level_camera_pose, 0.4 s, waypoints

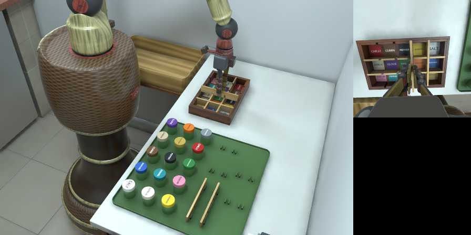R 185 885 1178, 0 100 1, -42 0 -91, 5. Camera 1702, 0 66 75, 100 0 0
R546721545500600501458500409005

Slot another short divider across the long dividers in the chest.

R546726544500600501458501409000
